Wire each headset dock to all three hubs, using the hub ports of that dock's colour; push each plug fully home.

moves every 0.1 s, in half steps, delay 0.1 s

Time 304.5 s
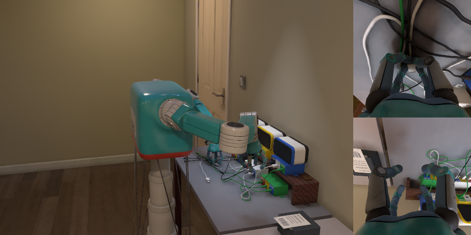C515 R581647590515599506541488590055t500466623i534500623m500534623r466500623e547589520 L553698716505599490531508595011t500504620i512500618m500480623r482500621e517612777

hold
L498496499
L498488499
L501472498
L501462498t500484489i481500488m500532480r528500483
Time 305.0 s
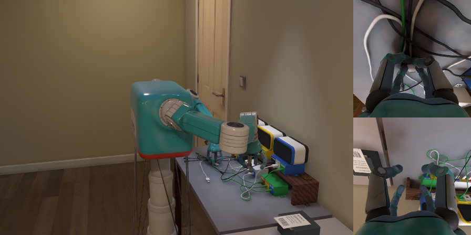C515 R581647590515599506541488590055t500466623i534500623m500534623r466500623e547589520 L553696716505599490531508595010t500504620i512500618m500480623r482500621e517611778

L500472500t500486491i484500491m500529483r525500486
hold
L498496499t500485490i484500490r525500485
hold
hold
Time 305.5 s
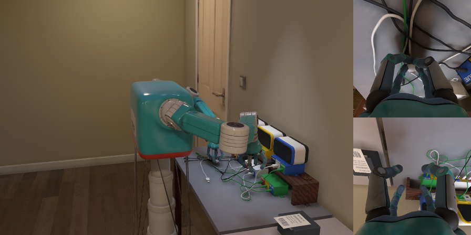C515 R581647590515599506541488590055t500466623i534500623m500534623r466500623e547589520 L553692716505599490531507595011t500504621i512500619m500480623r482500622e517609778

hold
L505472491
L512450479500496500500
L529454452502482501500
L541474428503466500500e555510442
